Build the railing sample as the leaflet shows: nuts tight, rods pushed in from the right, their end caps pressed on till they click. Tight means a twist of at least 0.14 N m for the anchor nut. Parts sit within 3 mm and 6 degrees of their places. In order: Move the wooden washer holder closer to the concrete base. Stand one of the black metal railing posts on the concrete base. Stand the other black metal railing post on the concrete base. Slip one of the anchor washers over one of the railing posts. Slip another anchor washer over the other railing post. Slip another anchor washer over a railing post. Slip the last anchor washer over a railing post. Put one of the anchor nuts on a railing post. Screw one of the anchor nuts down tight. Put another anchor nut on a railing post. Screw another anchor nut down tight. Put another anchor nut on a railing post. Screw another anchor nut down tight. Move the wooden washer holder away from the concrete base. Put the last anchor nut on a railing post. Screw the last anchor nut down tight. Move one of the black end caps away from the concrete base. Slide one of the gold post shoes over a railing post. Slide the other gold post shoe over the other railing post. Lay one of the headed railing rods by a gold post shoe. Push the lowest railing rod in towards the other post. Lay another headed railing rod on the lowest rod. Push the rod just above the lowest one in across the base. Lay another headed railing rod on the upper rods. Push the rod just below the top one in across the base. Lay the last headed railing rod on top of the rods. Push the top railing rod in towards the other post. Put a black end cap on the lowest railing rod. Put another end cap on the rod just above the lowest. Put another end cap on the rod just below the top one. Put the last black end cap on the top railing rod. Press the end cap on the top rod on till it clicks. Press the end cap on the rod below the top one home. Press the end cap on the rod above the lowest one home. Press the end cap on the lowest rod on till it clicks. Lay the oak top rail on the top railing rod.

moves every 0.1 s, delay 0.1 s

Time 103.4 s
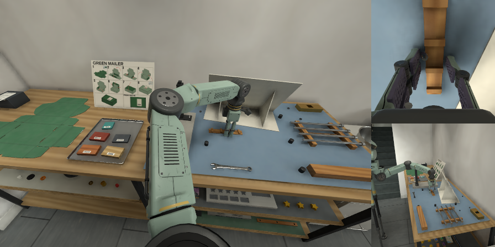C542 R560630386500600500509500600041e488558332

R500501500
R500501500500500500497
hold
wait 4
R500501500500500500507
hold
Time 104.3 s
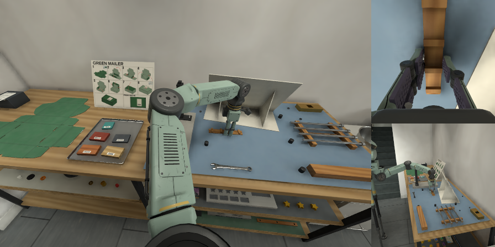C542 R559630386500600500509500600031e488558332

hold
hold
R500499499
R499496500
R498495499500500500496
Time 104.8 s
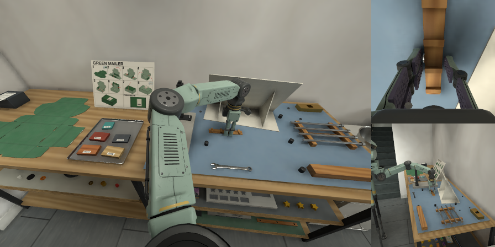C542 R559630386500600500509500600038e488558332

R499497496
R500499494500500500487
R500499494
R499500495500500500487
R499500495
